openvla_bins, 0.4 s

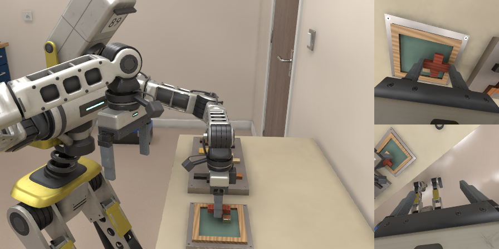R -122 75 741, 0 93 38, -46 33 -82, 110. L 84 222 985, 0 93 38, 7 -38 92, 61. Base. Camera 620, 0 -93 -37

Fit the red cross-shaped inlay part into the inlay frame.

128 128 128 128 128 128 255 129 132 128 128 128 128 123 128 128 128
